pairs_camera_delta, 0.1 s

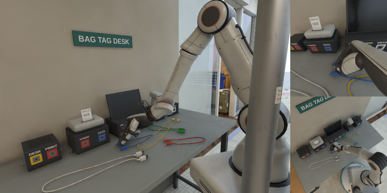R -120 233 817, -51 84 -20, -52 -12 85, 0, tips 22 56 176, 23 79 178, 9 64 89, -14 61 80, -31 60 72. Base. Camera 1268, -5 -98 -20

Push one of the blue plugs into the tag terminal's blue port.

position x=+3 y=-20 z=-1 rotation rx=+0.2 ry=+5.4 rz=+1.1 thumb thumb_x=+3 thumb_y=+28 thumb_z=-12 index index_x=+5 index_y=-31 index_z=-14 middle middle_x=+0 middle_y=+1 middle_z=-4 ring ring_x=-1 ring_y=+1 ring_z=-3 little little_x=+0 little_y=+1 little_z=-2 | base forward=+0 left=+0 turn_left=+0.0
